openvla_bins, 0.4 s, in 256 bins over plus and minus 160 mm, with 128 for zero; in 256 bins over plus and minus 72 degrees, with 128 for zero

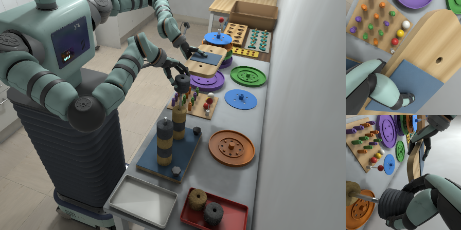R 30 -120 869, 50 83 26, 56 -53 63, 48, tips 13 10 104, 18 70 105, 3 70 105. L 135 -238 1011, 88 35 -32, 5 -74 -67, 15, tips 12 -26 104, 17 -53 106, 3 -53 105. Base. Camera 787, 4 -74 -67

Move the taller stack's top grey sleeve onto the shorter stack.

127 136 134 128 128 128 105 128 128 128 128 128 128 128 128 128 128 128 128 128 128 128 0 128 128 128 128 128 128 128 128 128 128 128 128
